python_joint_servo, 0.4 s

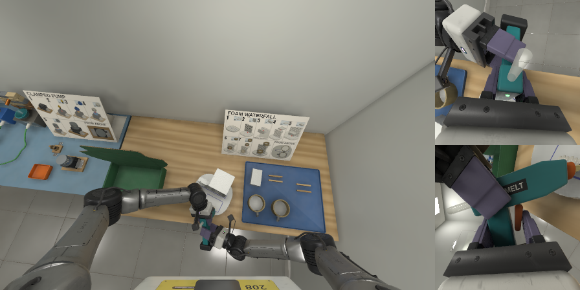R joints 8 20 -101 73 -117 -38 21, 127 55 92, 41 88 -23, 31 -37 -88, 52. L joints 32 25 -98 88 80 -63 47, 166 56 115, -64 -22 -74, 9 93 -35, 32. Torso joints 659. Base. Head 0 69. Camera 216 0 982, 36 0 -93, 0 -100 0
right.servo_j([0.140, 0.346, -1.769, 1.267, -2.050, -0.666, 0.375])
right.gripper.move(0.052)
left.servo_j([0.561, 0.439, -1.717, 1.533, 1.405, -1.094, 0.813])
left.gripper.move(0.032)
torso.move(0.659)
base.move(0.000, 0.000, 0.000)
head.move(-0.001, 1.201)

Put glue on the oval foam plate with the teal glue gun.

right.servo_j([0.139, 0.355, -1.771, 1.272, -2.056, -0.675, 0.371])
right.gripper.move(0.085)
left.servo_j([0.557, 0.429, -1.715, 1.525, 1.413, -1.099, 0.812])
left.gripper.move(0.000)
